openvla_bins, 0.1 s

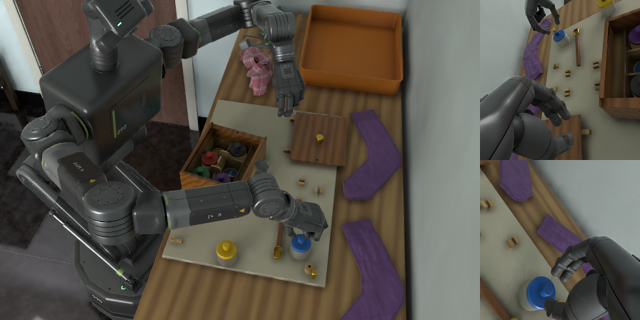R 149 173 1149, 0 66 75, 98 -16 14, 30, tips 15 24 124, 24 69 125, 6 69 125, -10 40 66, -22 39 59. L 116 -144 1346, 0 67 75, -23 -73 65, 16, tips 15 -32 124, 24 -63 125, 6 -62 125, -10 -40 66, -21 -39 59. Camera 1074, 0 -66 -75

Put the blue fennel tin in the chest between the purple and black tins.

128 133 132 128 127 127 73 128 130 128 128 127 128 128 127 128 128 128 128 128 128 128 128 128 128 128 128 128 44 128 128 128 128 128 128 128 128 128 128 128 128 128 128 128
